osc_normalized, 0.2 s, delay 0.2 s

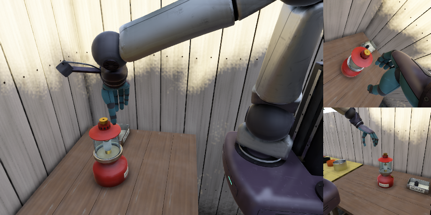R 501 -17 1169, 0 0 -100, 33 -95 0, 60, tips 15 9 124, 21 84 126, 4 84 125, -13 85 122, -28 87 109. Base. Camera 311 483 1457, 8 -88 -46, -100 -9 1

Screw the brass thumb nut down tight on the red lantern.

done
